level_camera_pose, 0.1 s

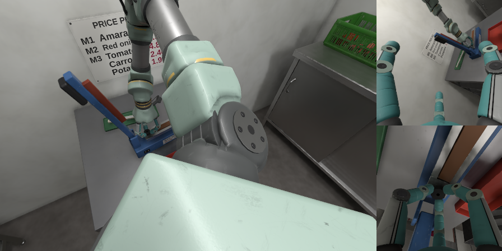R -172 591 451, -8 100 -5, 49 -1 -87, 22, tips 0 -20 146, 15 8 145, -17 10 146. L -426 246 9, 39 7 92, 83 41 -38, 142, tips 0 82 147, 71 -41 147, -71 -41 147. Base. Head -73 51. Camera 690, 0 77 63, 100 0 0
R457648363492600495549499413022t500500500i500500500m500500500 L393562252539507592583541462142t500500500i500500500m500500500 B500500500 E500500

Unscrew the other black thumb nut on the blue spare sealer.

R457648363492600495586504450007t500512494i489493495m514494493 L393562252538507592583541462142
